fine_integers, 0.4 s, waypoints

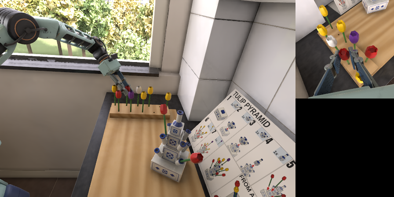R 635 280 1059, 50 -51 -70, -71 -71 1, 26. Base. Camera 447 -464 1468, 33 80 -51, 94 -34 8
63450,27997,105880,24485,-10023,10145,2606,0,0,0

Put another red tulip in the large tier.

63025,25893,119929,23759,-11264,11070,1832,3,1,0
